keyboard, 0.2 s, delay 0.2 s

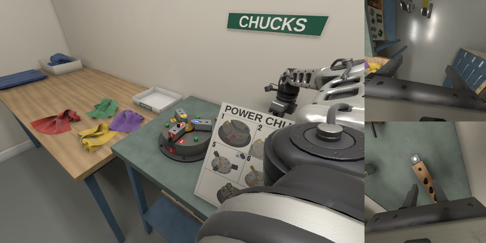R 398 428 577, 0 100 0, 79 0 61, 38. L -366 52 -45, 0 100 0, -61 0 -80, 110. Base. Head -53 36. Camera 1359, 0 58 81, 100 0 0

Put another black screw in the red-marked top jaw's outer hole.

R> d1 f12 w1 x12
